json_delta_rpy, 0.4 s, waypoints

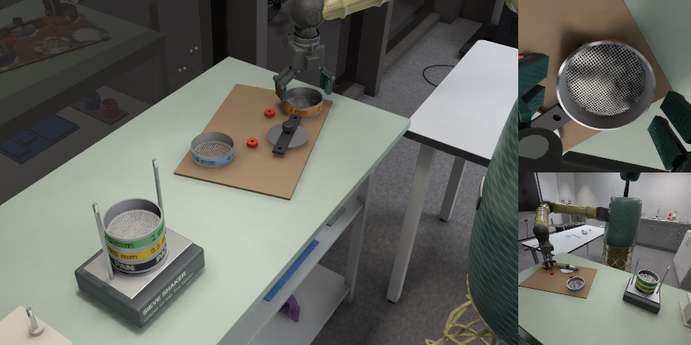R 647 -461 52, -1 0 -100, -75 -66 0, 112. Base. Camera 274 795 860, 28 -72 -64, -93 -37 1

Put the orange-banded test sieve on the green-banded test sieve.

{"arm": {"position": {"x": -0.3, "y": -0.4, "z": -20.8}, "rotation": {"roll": 0.0, "pitch": -0.2, "yaw": 0.0}}, "base": {"forward": 0.2, "left": 0.0, "turn_left": 0.0}}
